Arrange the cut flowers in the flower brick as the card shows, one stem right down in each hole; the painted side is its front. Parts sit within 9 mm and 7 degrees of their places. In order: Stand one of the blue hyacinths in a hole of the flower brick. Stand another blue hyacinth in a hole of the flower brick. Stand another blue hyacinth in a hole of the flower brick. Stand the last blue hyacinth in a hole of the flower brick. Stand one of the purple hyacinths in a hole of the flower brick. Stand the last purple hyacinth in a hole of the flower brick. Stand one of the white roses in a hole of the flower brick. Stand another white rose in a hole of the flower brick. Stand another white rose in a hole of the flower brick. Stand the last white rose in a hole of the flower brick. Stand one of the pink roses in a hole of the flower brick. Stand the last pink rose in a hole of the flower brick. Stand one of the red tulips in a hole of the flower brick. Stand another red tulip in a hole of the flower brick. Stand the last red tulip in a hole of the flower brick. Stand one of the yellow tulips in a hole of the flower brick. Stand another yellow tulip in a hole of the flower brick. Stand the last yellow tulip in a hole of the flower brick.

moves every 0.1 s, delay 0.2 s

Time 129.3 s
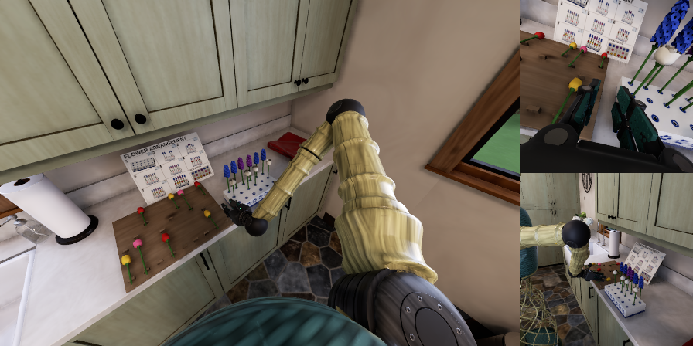C540 R458668377444547568577500564035e563556385

R455498471485499487500
R455500472485499488500
R456502474486500488500
R457502476486500488500
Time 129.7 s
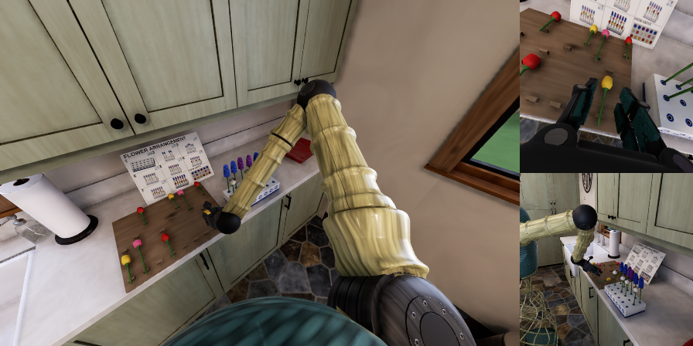C540 R437668363456572553577500564040e536543383

R457503476486500488500
R457504477486500489500
R456505478486500489500
R457506479486500489500
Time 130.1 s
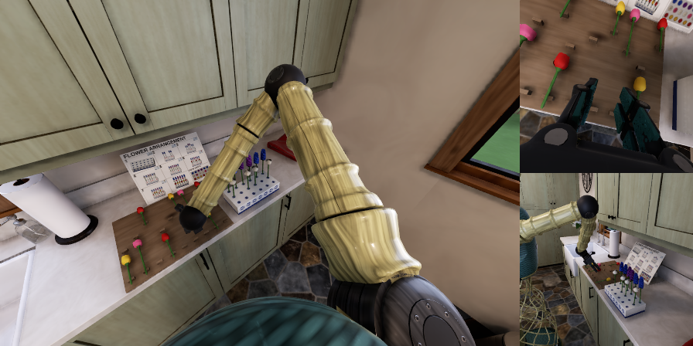C540 R421669354468587539577499564040e512533376

R456506479486500489500
R456506479486500489500
R456506478486500490500
R457507479487500490500
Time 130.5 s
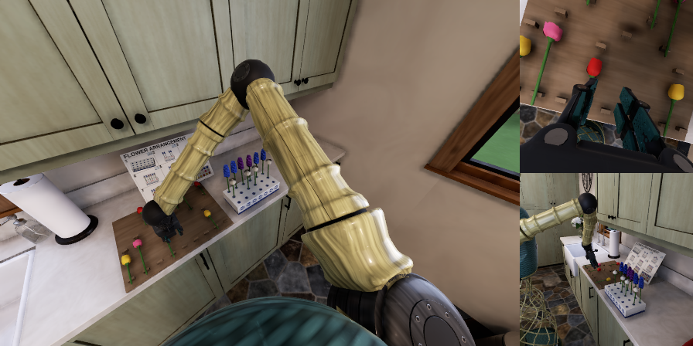C540 R402672345484597520577499564040e491533368

R457507479487500489500
R459507480487500490500
R463506481488500491500
R472505485491500493500
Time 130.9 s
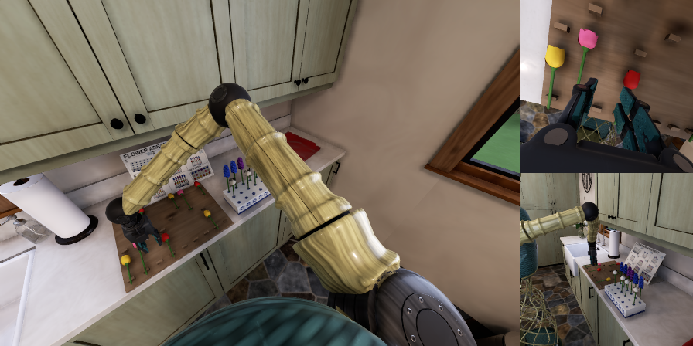C540 R383675335500600500577500564040e477548365

R481503490494500496500
R490502495497501498500
hold
hold
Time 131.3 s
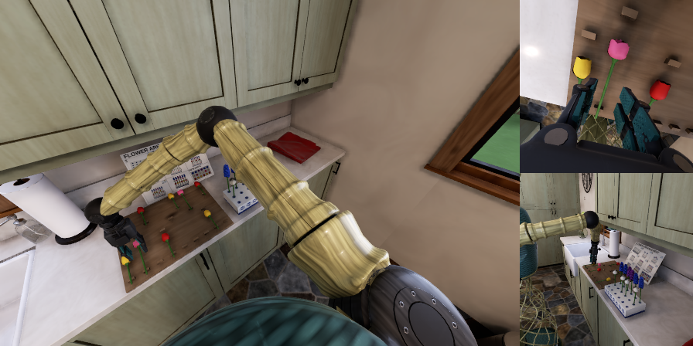C540 R374677331509599490577500564040e470558363

hold
R501507500500499500482
R501514500
R501520499
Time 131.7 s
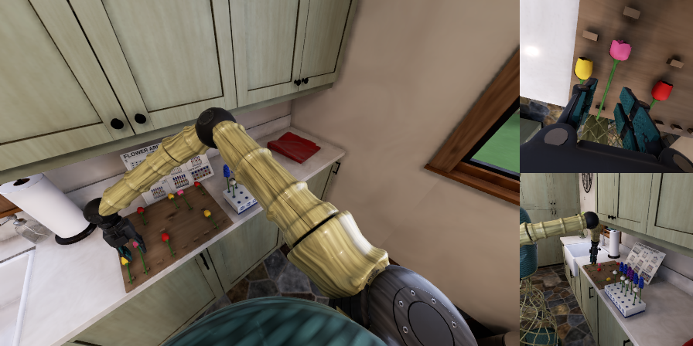C540 R373678331508599490577500564036e469559363

R501521500
R501518500
R500511500
R500505500
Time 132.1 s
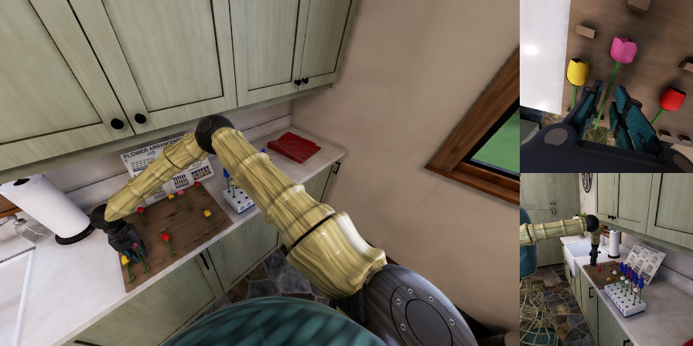C540 R374686331509599490577500564022e468565363

hold
hold
R500500499500500500478
hold
hold
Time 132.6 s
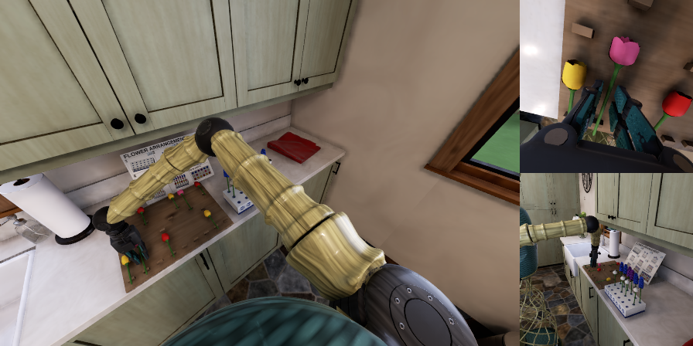C540 R374687331509599490577500564022e467565363

hold
hold
hold
R500498500
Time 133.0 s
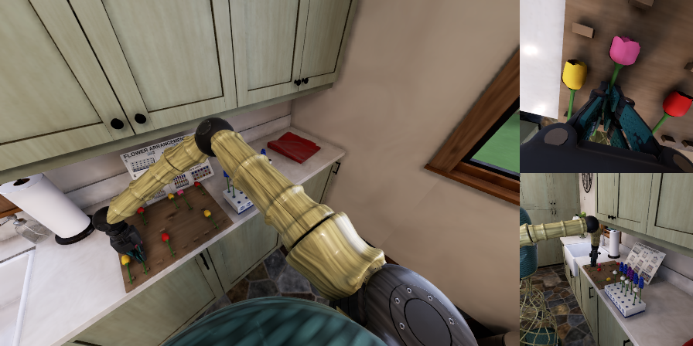C540 R374688330509599490577500564005e467566363

R500495500501500501500
R501486499504500504500
R501473499509500507500
R502465498512500510500
R503467496513500511500
